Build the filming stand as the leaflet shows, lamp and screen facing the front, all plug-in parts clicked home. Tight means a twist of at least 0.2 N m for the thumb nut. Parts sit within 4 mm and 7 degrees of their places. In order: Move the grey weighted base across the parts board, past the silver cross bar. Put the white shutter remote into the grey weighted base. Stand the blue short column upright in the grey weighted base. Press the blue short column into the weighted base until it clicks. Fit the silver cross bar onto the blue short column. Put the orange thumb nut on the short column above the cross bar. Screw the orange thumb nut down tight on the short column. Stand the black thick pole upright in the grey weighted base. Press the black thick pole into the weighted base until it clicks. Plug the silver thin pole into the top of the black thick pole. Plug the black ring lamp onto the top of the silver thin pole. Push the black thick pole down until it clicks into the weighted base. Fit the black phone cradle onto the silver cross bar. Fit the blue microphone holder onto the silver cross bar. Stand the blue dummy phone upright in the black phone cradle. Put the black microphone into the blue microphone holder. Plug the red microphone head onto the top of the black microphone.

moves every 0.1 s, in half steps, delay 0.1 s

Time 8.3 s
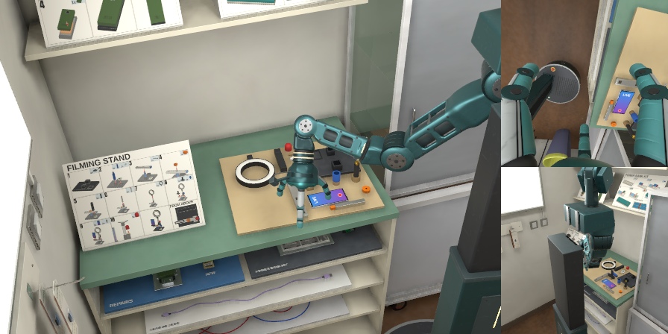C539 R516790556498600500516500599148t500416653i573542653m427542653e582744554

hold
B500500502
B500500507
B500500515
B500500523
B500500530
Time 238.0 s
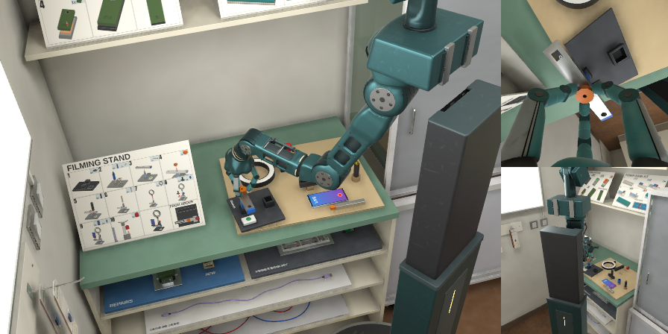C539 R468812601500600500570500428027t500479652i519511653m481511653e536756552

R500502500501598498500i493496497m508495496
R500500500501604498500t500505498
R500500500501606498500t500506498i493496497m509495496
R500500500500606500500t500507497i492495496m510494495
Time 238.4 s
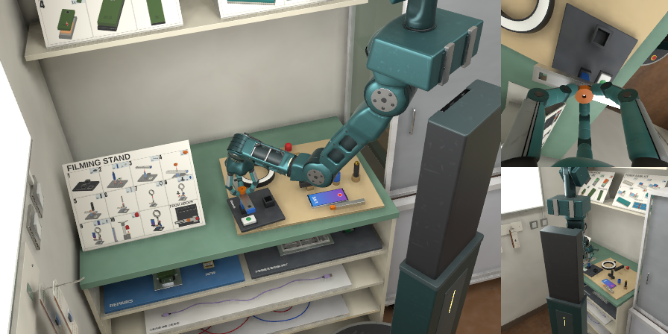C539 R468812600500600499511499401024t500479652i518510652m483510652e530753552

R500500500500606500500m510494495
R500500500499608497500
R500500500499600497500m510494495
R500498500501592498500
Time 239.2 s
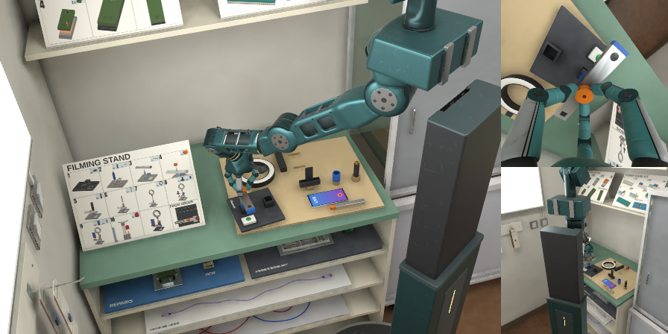C539 R468812601500600499410500457025t500479652i518510652m482510652e507730564

R503500499500502500500t500498500i501501500m499501500
R500500500t500497500i502501500m498501500
Rt500498500
hold
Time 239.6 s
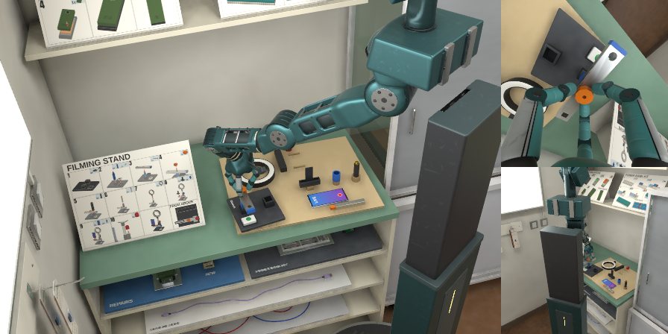C539 R468812600500600500409500459030t500476652i520511652m480512653e505728565

Ri501501500m498501500
R500500500500496500500
R500500500500486500500t500499501i501501501
R500500500500456500500
R500500500500428500500i501501500
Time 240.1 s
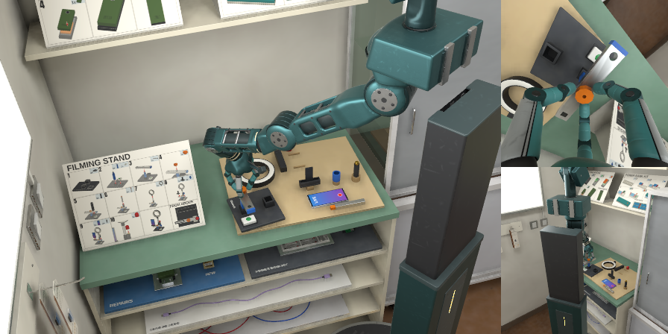C539 R468812601500600499411500455033t500475652i521512652m478513653e506729564

R501500498500408500500
R501500498501398503500
R503500499501394503500
R503500499502394501500
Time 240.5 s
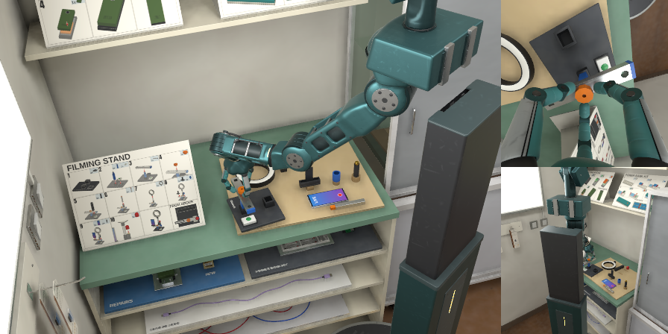C539 R468812600500600499451499413035t500474653i522513652m478513653e518744557

R502500501502394501500
R502502501500394500500
R502502501500394500500
R500500500499396502500t500502500i499500500m501499500
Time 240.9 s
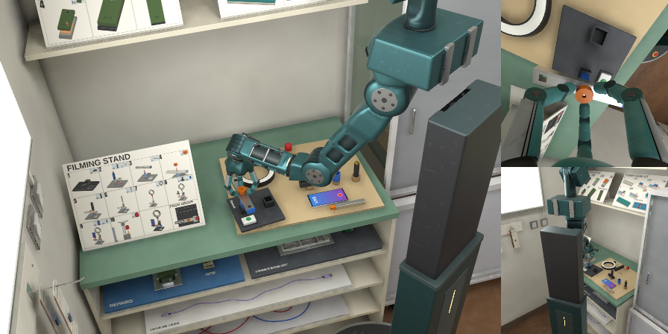C539 R468812600500600499524499403035t500474653i522513652m478513653e530753552

R499500502501422503500t500506500i496498500m505497500
R501500503501458503500
Rt500504500i496498500m505497500
R501500498500504500500t500502499i499499499m502499499
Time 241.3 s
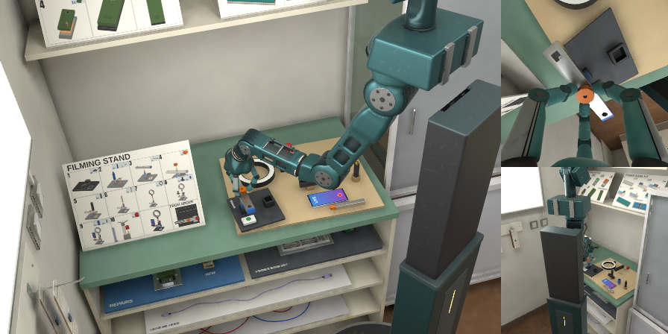C539 R468812601500600500571500430028t500479653i520512652m481511653e536756552

R501502498498536499500t500505498i495497498m506497497
R501502498498574499500t500509496i491495496m510494495
R501500498499598497500t500510496i490494495m510494495
R501500498501608498500
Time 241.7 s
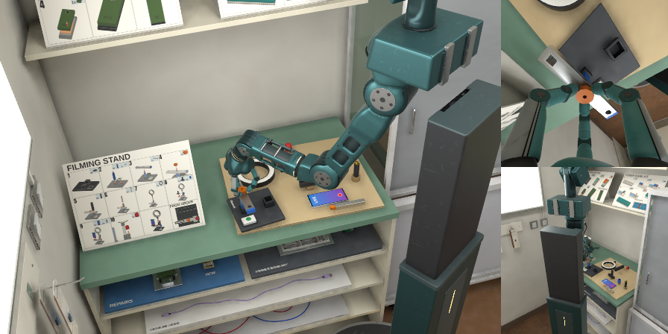C539 R468812601500600499553499415025t500480653i519511652m483510652e534755552

R501500498501608498500
R499500497501608498500
R498500499501606498500
R498498499499606497500
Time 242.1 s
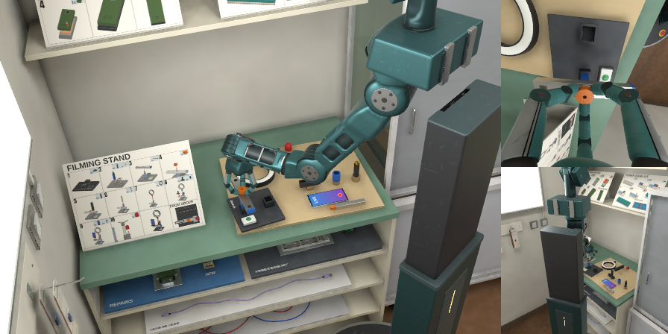C539 R468813601499600499480499402024t500480652i518510652m483510652e524749554

R498498499499600497500
R498498499498590499500
R498498499500578500500t500506497i494496497m507496497
R500498500498552499500t500502499i498499499m502499499
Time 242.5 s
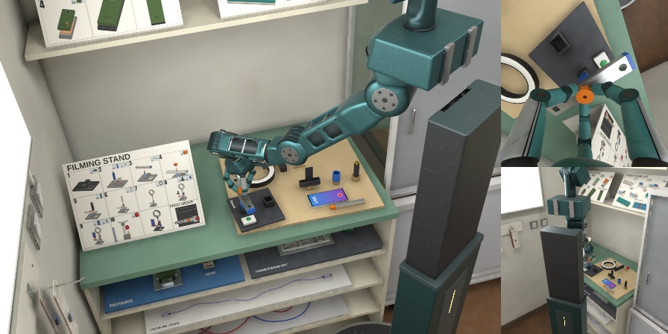C539 R468813601500600500422500437024t500480652i518511652m483510652e511737561

R500498500498526499500t500499500i501500500m499500500
R498498499498506499500t500499500m499501500
R498498499500486500500t500498500i501501500m498501500
R498500499500454500500t500498500i502501500m498501500
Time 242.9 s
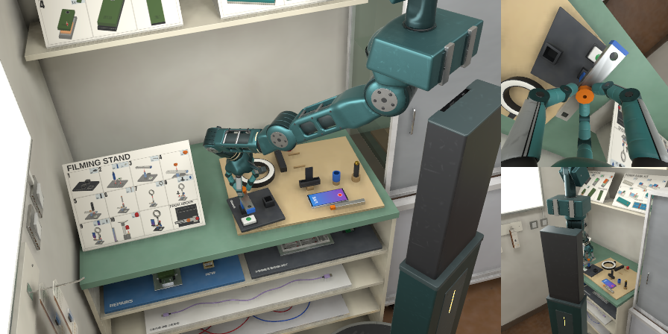C539 R468812601500600500409500458027t500479653i520511652m481511652e506729565

R501500498500424500500t500497500i503502500m497502500
R501500498500406500500i502501500
R503500499500398500500i499500500
R503500499500396500500i499500500
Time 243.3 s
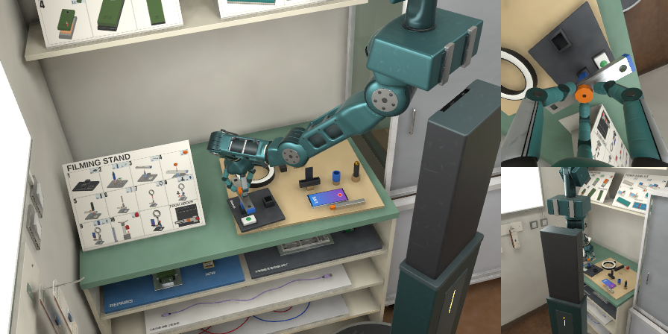C539 R468812600500600499438499422033t500475653i522513652m479512652e515741558

R503502499502394501500
R502502501501394503500i501500500
R502502501499394502500
R502500501500394500500
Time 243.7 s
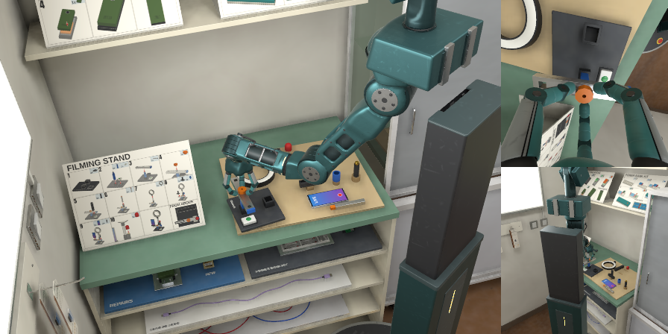C539 R468812600500600499507499400034t500475653i522512652m478513652e528752553

R502500501502396501500t500503499i499500500m501499500
R499500502501424503500t500506499i497498500m504498500
R499500502499460502500
R500500500500490500500t500504500i497498500m504498500
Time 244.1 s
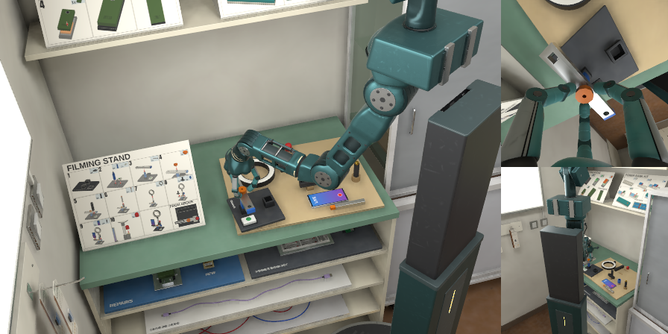C539 R468812601500600500568500427031t500477652i521512652m479512652e536756552

R503500499500508500500t500499500i497498500m503498500
R503502499500540500500t500502499i498499499m503498498
R501502498498576499500t500506497i494496497m507496496
R500500500498600499500t500509496i492495496m509495495
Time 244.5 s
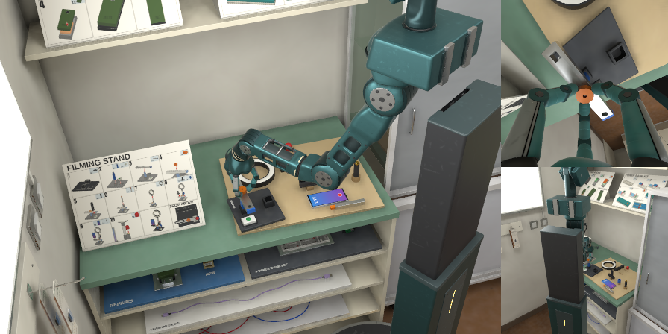C539 R468812601500600500564500423026t500478652i519511652m482511653e535756552

R500500500501606498500t500509496i492495496m509495496
R500500500501608498500i492495496
R501498498501606498500i492495496m509494496
R501498498501606498500i492495496m508494496
